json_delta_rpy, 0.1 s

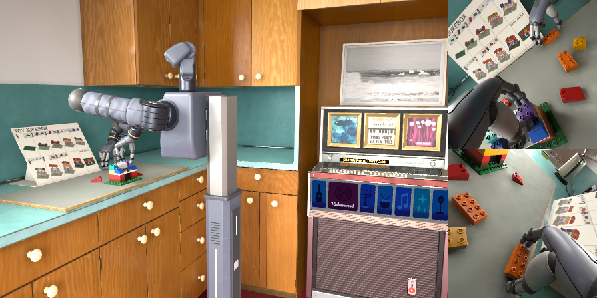R 660 -203 35, 0 0 -100, -11 99 0, 76, tips 15 1 125, 24 92 126, 6 92 125, -10 40 66, -22 39 60. L 414 -33 100, 0 -1 -100, -100 -3 0, 26, tips 15 -25 124, 24 -65 125, 7 -66 125, -10 -43 56, -22 -42 51. Base. Camera -809 1490 413, 42 -90 -13, -91 -42 -1

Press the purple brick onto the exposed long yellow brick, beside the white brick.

{"left": {"position": {"x": 0.4, "y": 0.1, "z": 1.9}, "grip": 0.12}}
